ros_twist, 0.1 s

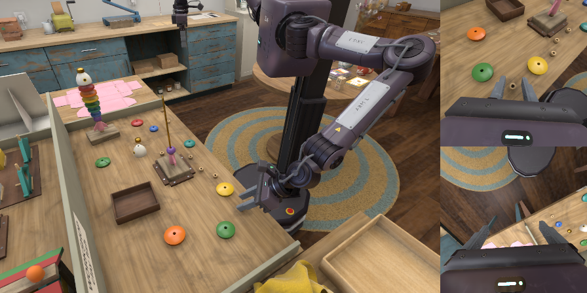R 460 -220 308, 1 -1 -100, -1 100 -1, 110. L 308 552 43, 67 -25 -70, -34 -94 0, 34. Camera 434 1017 626, -10 -78 -61, -99 12 0

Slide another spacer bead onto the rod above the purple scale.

right_twist: {linear: {x: 0.000, y: 0.000, z: 0.000}, angular: {x: 0.00, y: 0.00, z: 0.00}}
right_gripper: {position: 0.110}
left_twist: {linear: {x: 0.000, y: 0.003, z: -0.076}, angular: {x: 0.00, y: 0.00, z: 0.00}}
left_gripper: {position: 0.034}
